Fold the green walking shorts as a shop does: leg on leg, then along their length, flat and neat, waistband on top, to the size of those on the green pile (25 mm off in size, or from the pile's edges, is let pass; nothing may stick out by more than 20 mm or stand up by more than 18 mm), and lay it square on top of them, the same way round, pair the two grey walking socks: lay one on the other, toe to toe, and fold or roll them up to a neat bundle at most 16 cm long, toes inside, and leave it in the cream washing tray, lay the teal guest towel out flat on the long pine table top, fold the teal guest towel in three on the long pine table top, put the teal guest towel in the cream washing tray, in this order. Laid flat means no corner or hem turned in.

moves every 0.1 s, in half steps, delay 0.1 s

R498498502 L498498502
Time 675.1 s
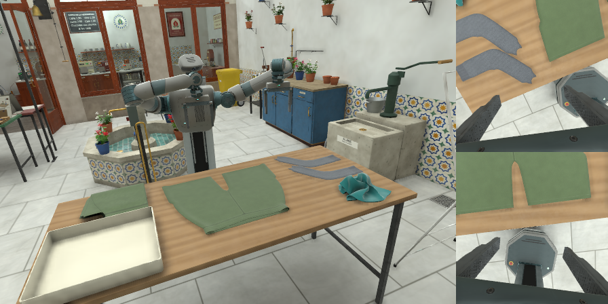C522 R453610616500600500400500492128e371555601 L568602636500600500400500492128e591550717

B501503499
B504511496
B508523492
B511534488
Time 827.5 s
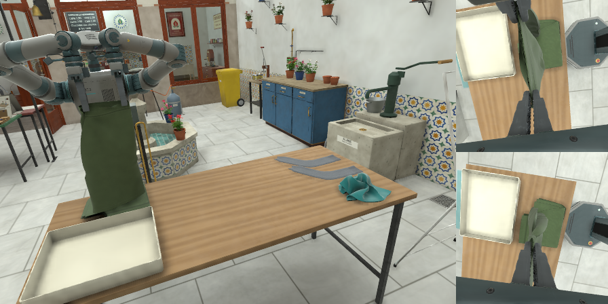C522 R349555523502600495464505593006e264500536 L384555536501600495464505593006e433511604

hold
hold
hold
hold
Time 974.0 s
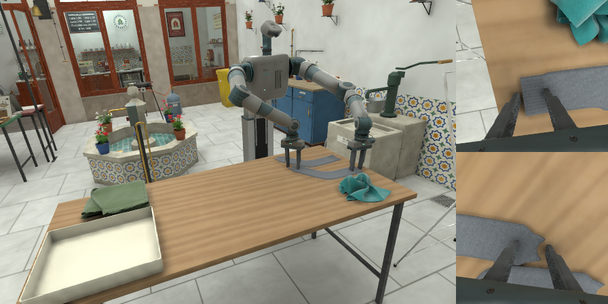C522 R585680606504600497422505562055e511566607 L670680588495600498406495467048e678583670

L494500501
R506502497498500498496 L494500501500500500496
L492500499
R506502497500500500495 L494500499500500500497
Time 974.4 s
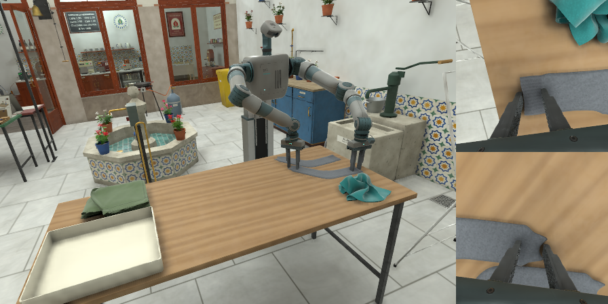C522 R585680606504600497422505562044e511566607 L669680588495600498406495467038e677583670

R508502495 L494500499
R506500497500500498496 L494500501500500500496e487496491
R506500497 L494500501
R506500497498500498496 L494500501500500500497
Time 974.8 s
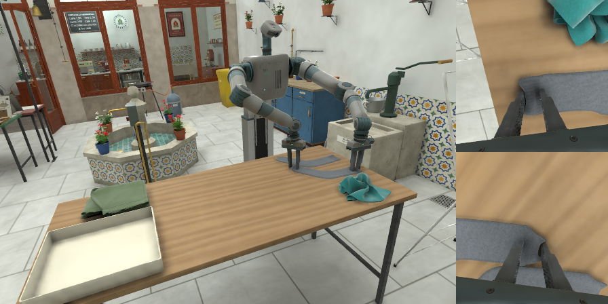C522 R586680605504600497422505562036e512567607 L668680588495600498406495467031e676583669

hold
R504500498500500500496 L496500502500500500497
R506500499 L496500502
R504500498500500500496 L494500501500500498497
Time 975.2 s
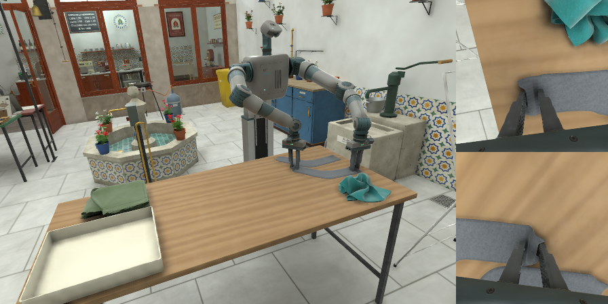C522 R587680604505600497422506562028e512567607 L667680587495600498406495467024e676582669

R504500498
R504500498500500500496 L494500501500500500496
R504500496 L494500501
R504500498500500500496 L494500501500500500497
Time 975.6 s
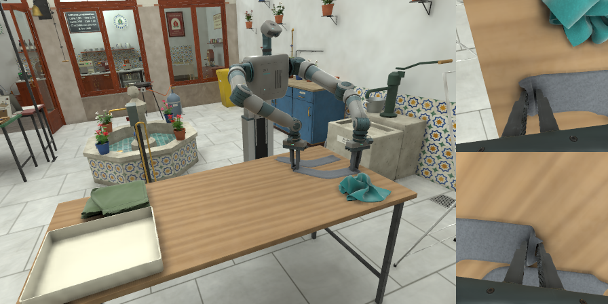C522 R588680604505600497422506562020e513567607 L667680587495600498406495467018e675582668

R504500496 L494500501
R504500498500500500497 L494500501500500500497
R504500496 L494500501
R504500498500500500497 L494500501500500500497
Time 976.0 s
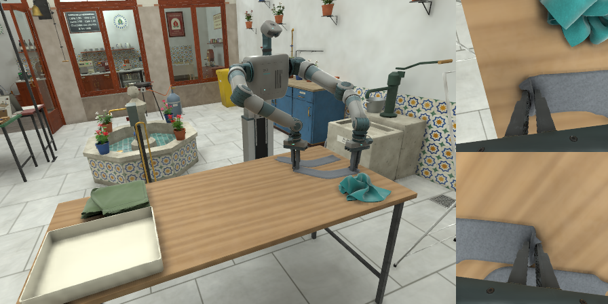C522 R589680603505600497422506562013e514567607 L666680587495600499406495467012e675582668

R504500498 L494500501
R504500498500500500497 L494500501500500500497
R504500498 L494500501
R504500498500500500504 L494500501500500500504
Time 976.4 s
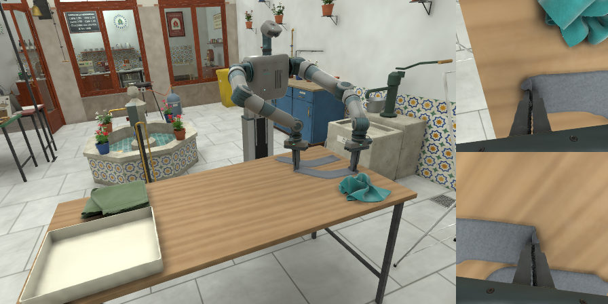C522 R590680603505600497422506562004e514567607 L665680586495600499406495467004e674582668

R502500498
R502500498500500500497 L498500504498500500497
R500500500
L500500504
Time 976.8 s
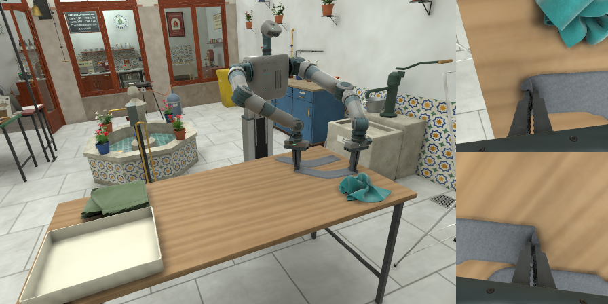C522 R590680602505600497422506562004e515567607 L664680586495600499406495468004e674583668

hold
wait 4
R498492502 L498492504
R498484500 L498482504
R496476500 L498474502
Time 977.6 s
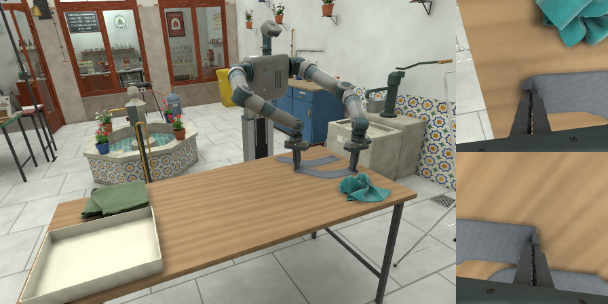C522 R590680602505600497422506562004e515567607 L664680586495600498406495467004e675582668

R496472500 L496470502
R496470502 L496468502
R496470502 L496468504
R492464499 L493464507502498500500
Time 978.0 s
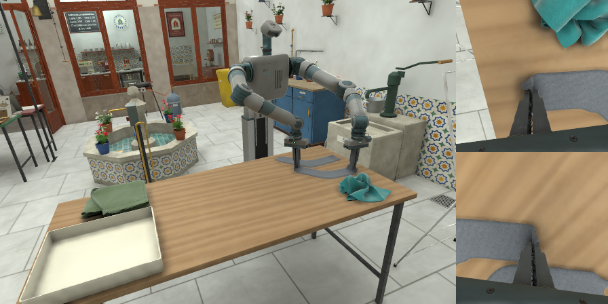C522 R590676602505600497422506562004e513565606 L664676586495600498406495468004e677580668

R486458497500498502500 L489458513
R482454496 L487454515
R480452496500496500500 L484450519500498500500
R478452494e476466498 L484450519
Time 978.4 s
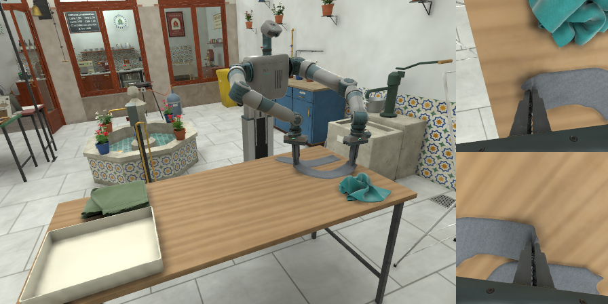C522 R588670601504600497422505562004e511561606 L662670587495600498406495467004e680577669

R478452496500498500500 L482452519500496500500
R473456506500498500500 L474454522
R467458515 L468458525e514474501
R460462525500496500500 L461462529500498500500
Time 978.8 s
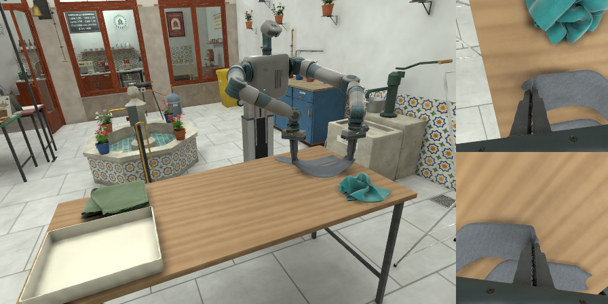C522 R585663600505600497421506561004e506555606 L660663590495600498406495465004e684573671

R458462526 L457464528
R455464528 L457462528500496500500
R459466531500498502500 L459466531
R467476535 L467476537502496500500
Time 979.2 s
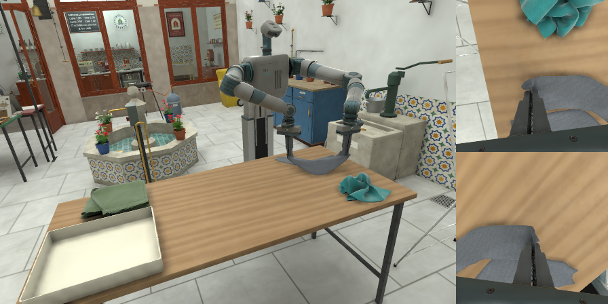C522 R578657604505600497420506560004e499551606 L653657594496600498407495464004e688568672

R476488544500496502500 L476486544
R481496551502496500500 L483496551502496502500
R485500553e494500499 L485500553
R485500553500496500500 L485502553500496502500
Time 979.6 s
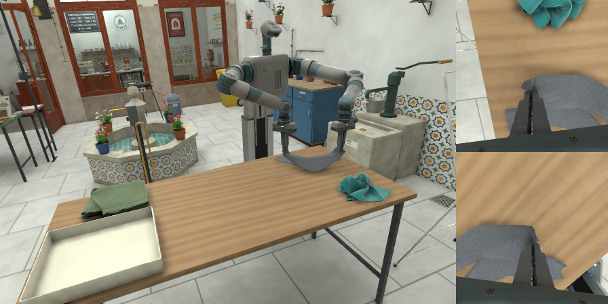C522 R574654610504600497419505558004e495549607 L649654600496600498407495462004e691567675

R487500551500496500500 L487500551
R491500537 L490500539
R494500524
R497500510
